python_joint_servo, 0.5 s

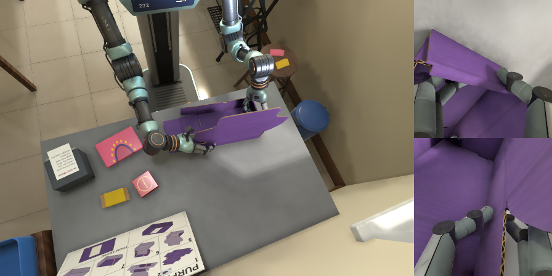R joints 35 -9 56 57 -82 -20, 608 56 37, 7 90 -42, 91 12 40, 0, tips 0 6 138, 12 26 147, -12 15 147. L joints 14 9 114 7 -103 -147, 543 281 51, 42 4 -91, 78 50 38, 37, tips 0 28 145, 12 -30 147, -12 -23 146. Torso joints 627. Base. Camera 850 -122 895, -28 19 -94, 29 95 11
right.servo_j([0.615, -0.157, 0.985, 0.995, -1.440, -0.351])
right.gripper.move(0.000)
right.move_thumb(0.000, 0.006, 0.138)
right.move_index(0.012, 0.026, 0.147)
right.move_middle(-0.012, 0.015, 0.147)
left.servo_j([0.246, 0.156, 1.982, 0.120, -1.792, -2.562])
left.gripper.move(0.037)
left.move_thumb(0.000, 0.028, 0.145)
left.move_index(0.012, -0.030, 0.147)
left.move_middle(-0.012, -0.023, 0.146)
torso.move(0.627)
base.move(0.000, 0.000, 0.000)

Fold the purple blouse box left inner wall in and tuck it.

right.servo_j([0.624, -0.156, 0.929, 0.985, -1.441, -0.368])
right.move_thumb(0.000, 0.020, 0.128)
right.move_index(0.012, -0.002, 0.137)
right.move_middle(-0.012, -0.011, 0.135)
left.servo_j([0.248, 0.166, 1.979, 0.144, -1.757, -2.688])
left.gripper.move(0.062)
left.move_thumb(0.000, 0.042, 0.145)
left.move_index(0.012, -0.039, 0.145)
left.move_middle(-0.012, -0.036, 0.146)
torso.move(0.626)
